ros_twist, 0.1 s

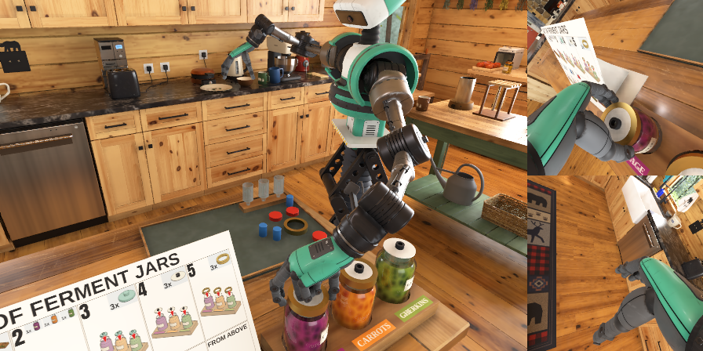R 433 -214 1273, 0 0 -100, 100 -7 0, 96, tips 15 -12 123, 21 106 124, 4 106 125, -13 107 122, -28 104 102. L 278 770 1078, 0 -1 -100, -100 -3 0, 75, tips 16 -1 124, 24 -91 125, 7 -90 125, -9 -42 57, -22 -40 51. Base. Camera 371 1212 1547, -3 -89 -46, -100 3 1

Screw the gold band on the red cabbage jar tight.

right_twist: {linear: {x: 0.000, y: 0.000, z: 0.000}, angular: {x: 0.00, y: 0.00, z: 0.00}}
right_gripper: {position: 0.096}
right_thumb: {thumb_x: 0.000, thumb_y: 0.000, thumb_z: 0.000}
right_index: {index_x: 0.000, index_y: 0.000, index_z: 0.000}
right_middle: {middle_x: 0.000, middle_y: 0.000, middle_z: 0.000}
right_ring: {ring_x: 0.000, ring_y: 0.000, ring_z: 0.000}
right_little: {little_x: 0.000, little_y: 0.000, little_z: 0.000}
left_twist: {linear: {x: -0.007, y: -0.002, z: 0.004}, angular: {x: -0.02, y: 0.04, z: 1.69}}
left_gripper: {position: 0.078}
left_thumb: {thumb_x: 0.000, thumb_y: 0.000, thumb_z: 0.000}
left_index: {index_x: 0.000, index_y: 0.000, index_z: 0.000}
left_middle: {middle_x: 0.000, middle_y: 0.000, middle_z: 0.000}
left_ring: {ring_x: 0.000, ring_y: 0.000, ring_z: 0.000}
left_little: {little_x: 0.000, little_y: 0.000, little_z: 0.000}
cmd_vel: {linear: {x: 0.000, y: 0.000}, angular: {z: 0.00}}
